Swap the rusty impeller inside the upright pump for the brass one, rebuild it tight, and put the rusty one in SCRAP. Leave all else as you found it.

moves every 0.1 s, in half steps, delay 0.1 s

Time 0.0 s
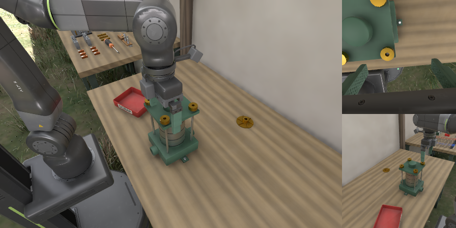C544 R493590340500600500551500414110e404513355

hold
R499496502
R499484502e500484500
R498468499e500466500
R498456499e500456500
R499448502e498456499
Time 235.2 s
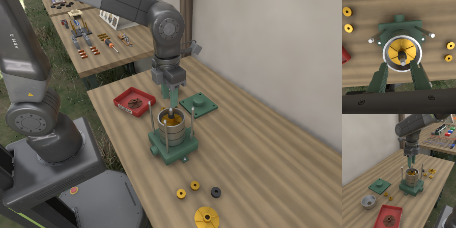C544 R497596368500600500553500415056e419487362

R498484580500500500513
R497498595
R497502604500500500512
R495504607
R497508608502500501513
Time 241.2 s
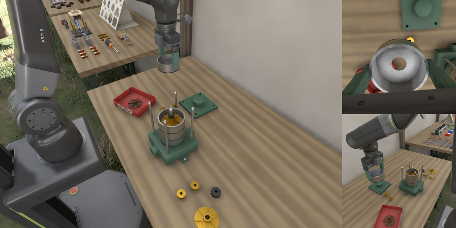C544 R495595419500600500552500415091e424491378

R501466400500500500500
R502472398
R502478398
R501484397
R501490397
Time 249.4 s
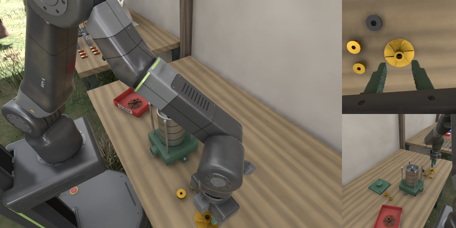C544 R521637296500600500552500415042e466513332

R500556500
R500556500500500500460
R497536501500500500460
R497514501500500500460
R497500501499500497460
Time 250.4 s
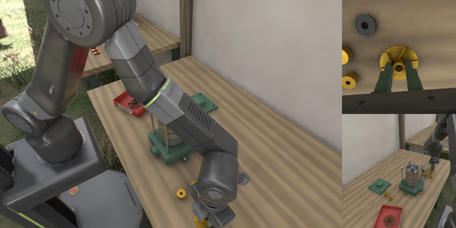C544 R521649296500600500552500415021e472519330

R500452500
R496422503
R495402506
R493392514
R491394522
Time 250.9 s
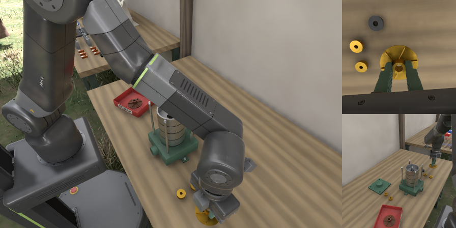C544 R521631297500600500552500415021e464511333

R487396534
R484402546
R477410558
R475420568
R472432578
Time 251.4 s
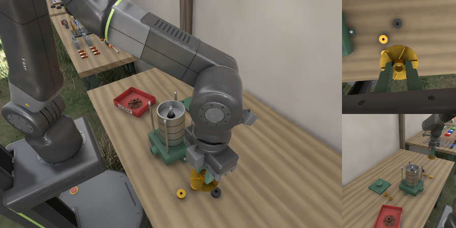C544 R516603311500600500552500415021e444496344

R469442587
R466454593
R465464596
R463474600
R464482603
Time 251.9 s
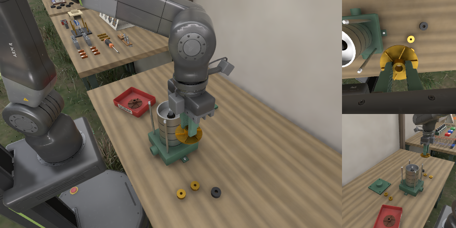C544 R507592336500600500552500415021e427489354

R465488599
R466496593
R468508585
R474518574
R483530552
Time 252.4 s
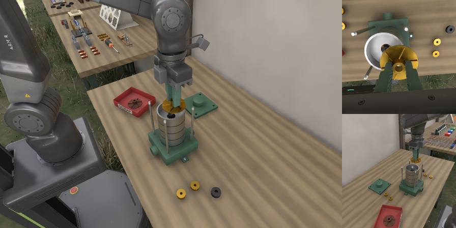C544 R498592360500600500552500415021e419487360

R490538529
R495526511
R496508503
hold
hold
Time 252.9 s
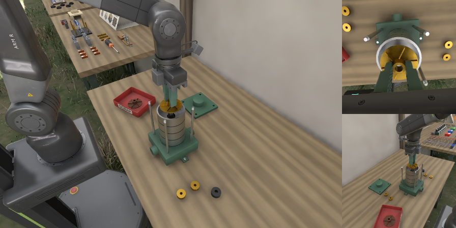C544 R497598364500600500552500415021e420488361

hold
R500500500
hold
R497504501
R497508501
R498510499
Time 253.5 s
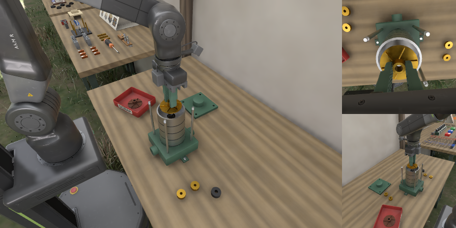C544 R497599364500600500552500415021e421488361

R498508499
R498508499
R499508502
R499510502
R498510499
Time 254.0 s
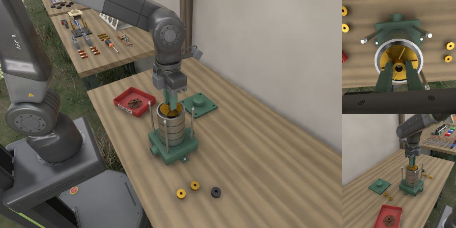C544 R497602364500600500552500415021e422488361

R498508499
R498508499
R499508502
R499508502
R497508501
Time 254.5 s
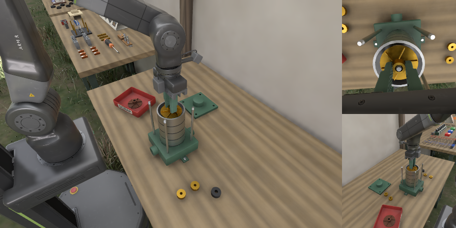C544 R497605364500600500552500415021e425489362

R498510499
R498510499
R498508499
hold
hold
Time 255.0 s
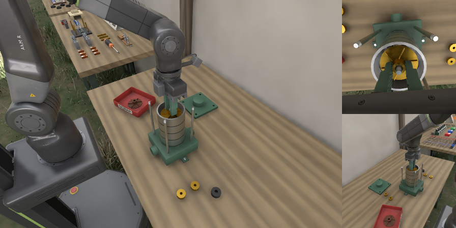C544 R497607364500600500553500415021e426489362

hold
R499502502500500500521
hold
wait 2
R498500499
R498498499
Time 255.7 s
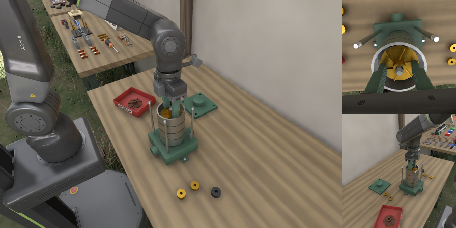C544 R497608364500600500552500415042e426489362

R498484499
R498460499
R505444491
R514440478
R527452460
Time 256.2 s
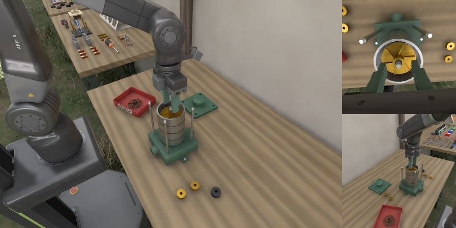C544 R498599362500600500553500415042e421488360

R538470443
R546490431500500500503
R553502422
R556510416498500499504
R557518414
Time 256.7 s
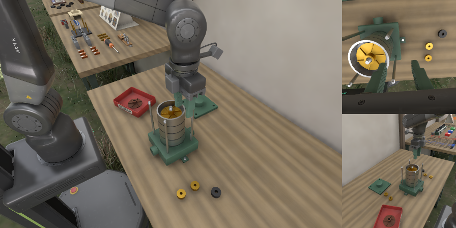C544 R510594345500600501553501415043e432491356

R556528416
R554538420
R548552428
R542568436
R533580447
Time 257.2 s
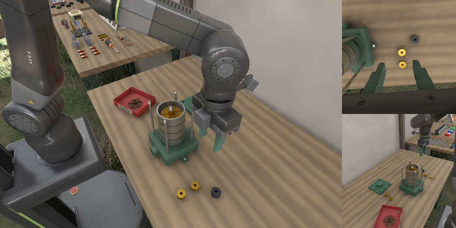C544 R525605323500600500553500415046e452500348

R524590461
R515596474
R509598487
R503586495
R498568499
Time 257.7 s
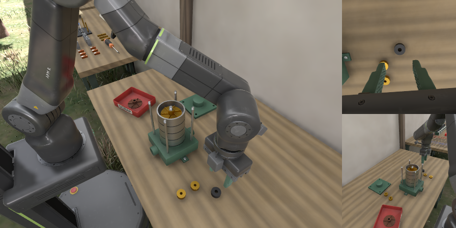C544 R531630315500600500553500415046e467512343

R497542501
R497516501
hold
hold
hold
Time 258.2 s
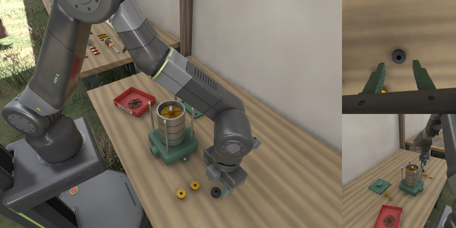C544 R531638315500600500553500415046e470514342

R498522499
R498546499
R497558501
R497550501500500500460
R497528501500500500460
R497508501500500500460
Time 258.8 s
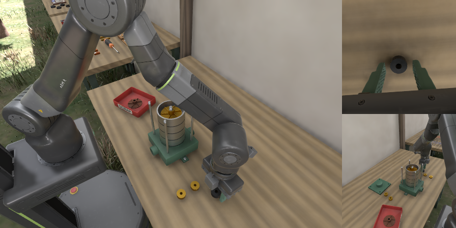C544 R531650315500600500553500415046e476521341

hold
R497498501500500500460
R497498501500500500490
R498498499501500498490
R498498499501500498490
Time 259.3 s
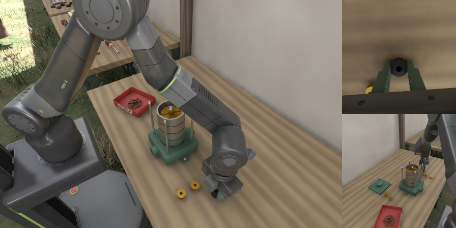C544 R531650315500600500553500415027e476521341

hold
hold
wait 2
R499476502500484500500
R499452502500466500500
R496422503498446499500
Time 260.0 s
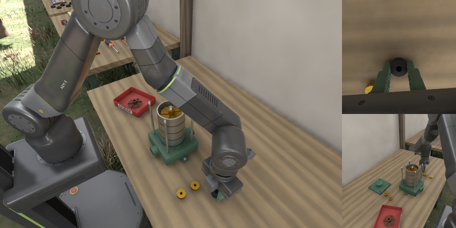C544 R531647315500600500559500420027e474518341

R493402505500432500500
R490392511500424500500
R487392516500420500500
R483394525500418500500
R476398535500418500500
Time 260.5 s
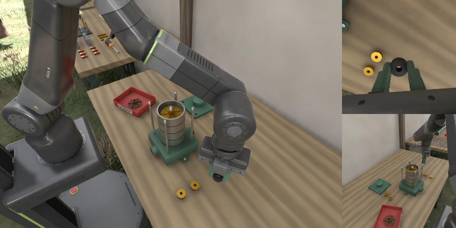C544 R529621318500600500596500474027e458505346

R468406546500420500500
R460414556499420502500
R452426568500418500500
R446440576500418500500
R442454583500420500500
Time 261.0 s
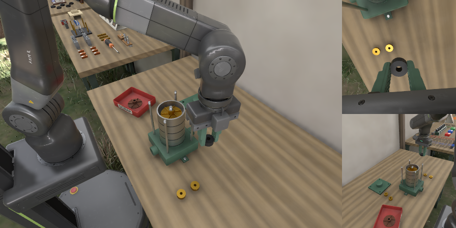C544 R520600330500600500591500541027e442495352

R440468586502420501500
R440482586502422501500
R442492583500426500500
R448504577500432500500
R455516567502438501500
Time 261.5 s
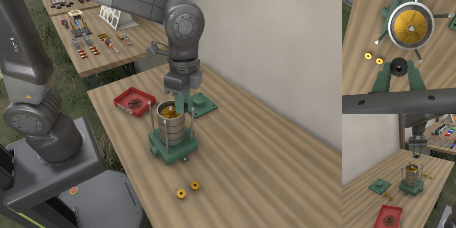C544 R505592353501600500540500592027e424488359

R469532547502448501500
R480538526500460500500
R492526512500478500500
R498508504500492500500
hold
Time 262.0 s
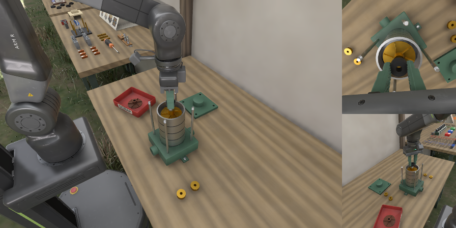C544 R497600364500600500498500600027e421488361

R498500499
hold
R498500499
R498502499
R498504499
R498508499
R497508501
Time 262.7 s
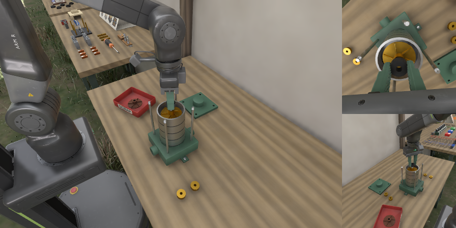C544 R497600363500600500498500600027e422488361

R497508501
R498508499
R500508500
hold
R498502499
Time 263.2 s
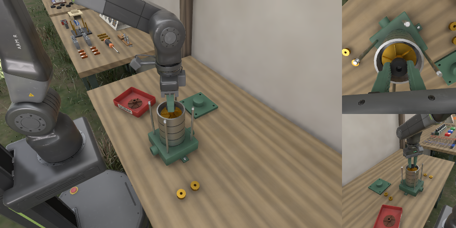C544 R497603364500600500498500600027e423488362

hold
hold
R498502499500550500500
R498504499500600500500
R498504499500620500500
R498504499500620500500
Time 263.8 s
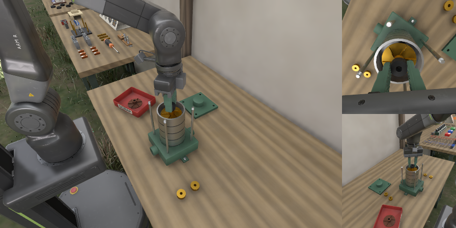C544 R497603364500600500553500585027e423488362

R498504499500622500500
R498504499500622500500
R498504499500622500500
R498504499500622500500
R498502499500622500500
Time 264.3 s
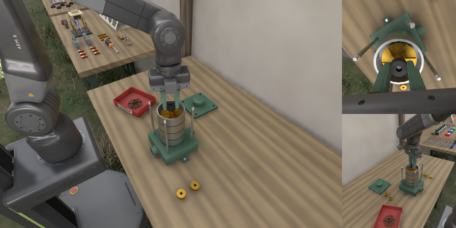C544 R497603363500600500600500501027e423488362

R498502499500622500500
R498502499500622500500
R498502499500622500500
R498502499500622500500
R498502499500622500500
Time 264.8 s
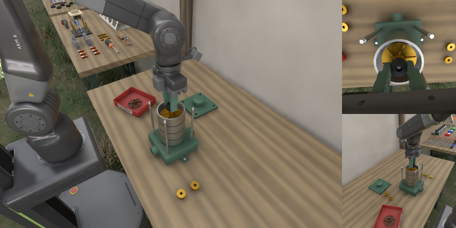C544 R497603364500600500544500410027e423488362

R498502499500622500500
R498502499500622500500
R498502499500622500500
R498502499500622500500
R498502499500622500500
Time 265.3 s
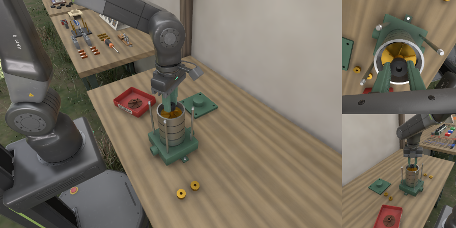C544 R497603364500600500430500429027e423488362

R498502499500622500500
R498502499500622500500
R498502499500622500500
R498502499500622500500
R498502499500622500500
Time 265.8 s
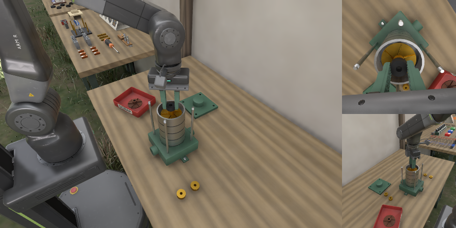C544 R497603364500600500405500532027e423488362

R498502499500620500500
R498502499500612500512
R498502499500572500500
R498502499500528500500
hold
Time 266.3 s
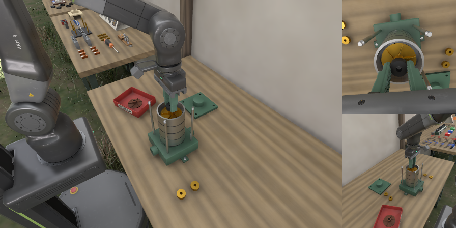C544 R497603364500600500454500589038e423488362

hold
hold
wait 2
R497500501500450500500
R498500499500400500500
R500498500500382500500
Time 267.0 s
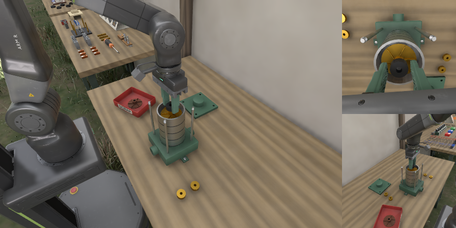C544 R497603363500600500426500567039e424488362

R500498500500382500500
R497500501500380500500
R497500501500380500500
R498498499500380500500
R498498499500380500500
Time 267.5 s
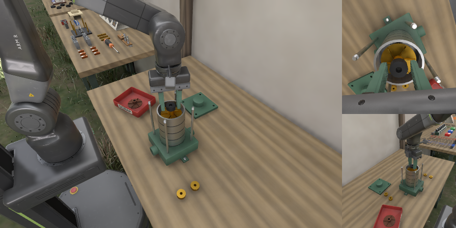C544 R497603364500600500404500474039e424488362

R498498499500380500500
R499500502500380500500
R500500500500380500500
R498500499500380500500
R498498499500380500500
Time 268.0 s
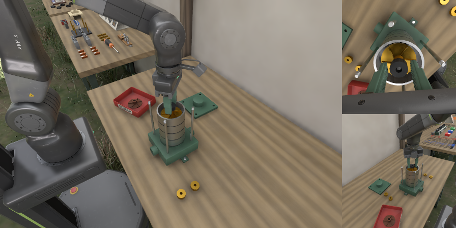C544 R497603363500600500493500400039e424488362

R497498501500380500500
R499498502500380500500
R500500500500378500500
R498500499500378500500
R498498499500380500500
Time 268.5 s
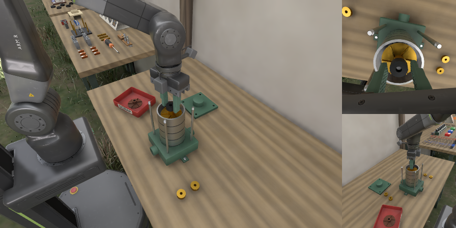C544 R497603363500600500587500451039e424489362

R497498501500380500500
R499498502501380498500
R500500500501380498500
R498500499500380500500
R498500499500380500500
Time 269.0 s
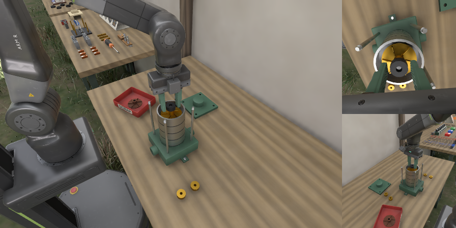C544 R497603363500600500582500557039e424488362

R500498500500380500500
R498498499500380500500
R497498501500388500461
R497498501501430498500
R499500502501474498500
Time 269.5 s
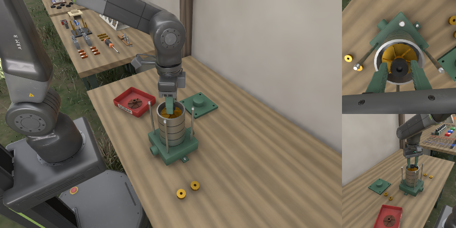C544 R497603363500600500503500600039e424488362

R498500499
hold
hold
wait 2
R498500499500550500500
R498500499500600500500
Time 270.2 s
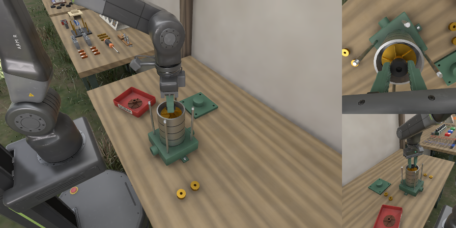C544 R497603364500600500512500599028e423488362

R498500499500620500500
R498500499500620500500
R498500499500620500500
R498500499500620500500
R498500499500620500500
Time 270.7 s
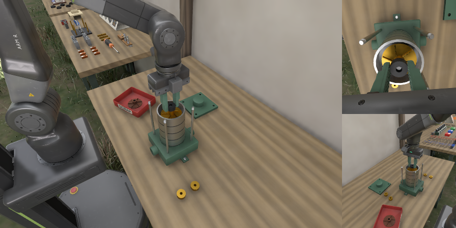C544 R497603364500600500590500543028e423488362

R498500499500620500500
R498500499500620500500
R498500499500620500500
R498500499500620500500
R498500499500620500500
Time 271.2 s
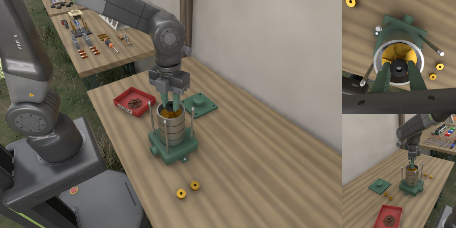C544 R497603364500600500571500430028e423488362

R498500499500620500500
R496500498500622500500
R496500498500622500500
R498500499500620500500
R498500499500620500500
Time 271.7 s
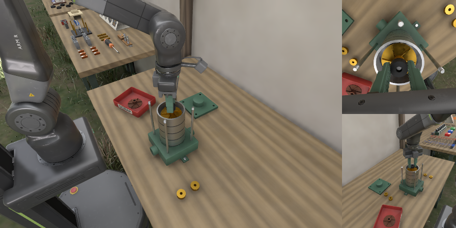C544 R497603364500600500478500402028e424488362

R498500499500620500500
R498500499500620500500
R498500499500620500500
R498500499500620500500
R498500499500620500500
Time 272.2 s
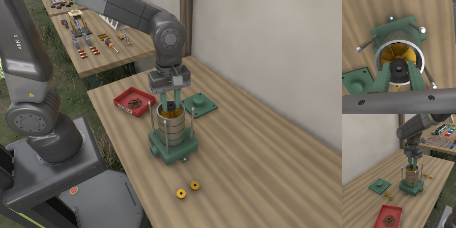C544 R497603363500600500401500488028e424489362

R498500499500620500500
R498500499500622500500
R498500499500622500500
R498500499500612500510
R498500499500570500500
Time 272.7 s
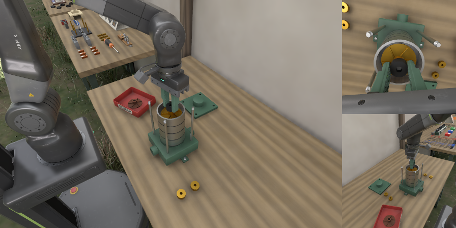C544 R497603364500600500445500583028e424488362

R498500499500526500500
hold
hold
hold
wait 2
R499498502500450500500
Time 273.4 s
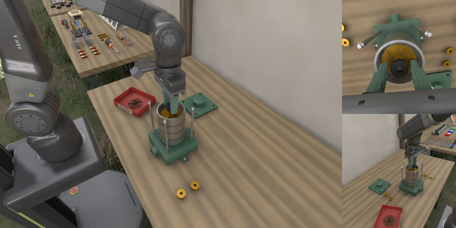C544 R497603363500600500454500589038e424488362

R499498502498400499500
R500500500498382499500
R498500499500380500500
R498500499502380501500
R497498501500380500500
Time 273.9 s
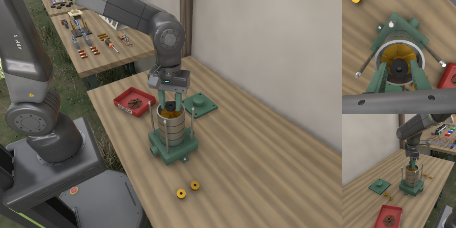C544 R497603363500600500402500518038e424488362

R499498502500380500500
R498498499500380500500
R498500499500380500500
R498500499500380500500
R499500502500380500500
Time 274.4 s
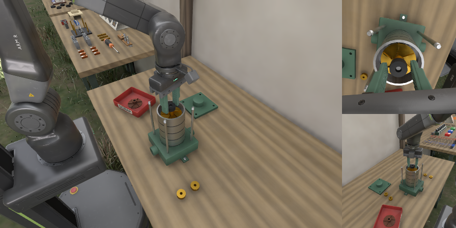C544 R497603363500600500450500413038e424488362

R500500500500380500500
R498498499500380500500
R498498499500380500500
R497498501500380500500
R499500502500378500500
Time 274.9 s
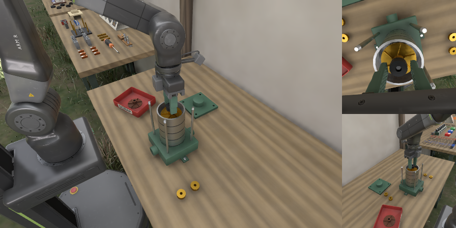C544 R497603363500600500557500417038e424488362

R500500500500378500500
R500500500500380500500
R498498499500380500500
R497498501501380498500
R497498501501380498500
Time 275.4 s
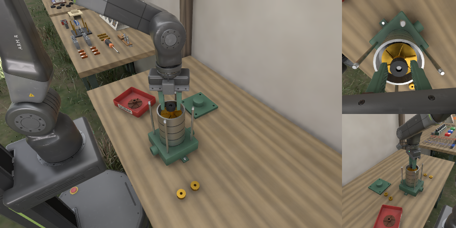C544 R497603363500600500599500516038e424488362

R498500499500380500500
R500500500500380500500
R500500500500380500500
R498498499500380500500
R497498501501388498461
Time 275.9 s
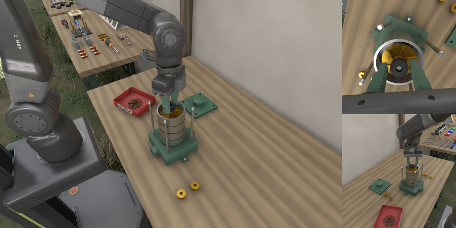C544 R497603363499600500529500596038e424489362

R497498501501430498500
R498500499500474500500
R500500500
hold
hold
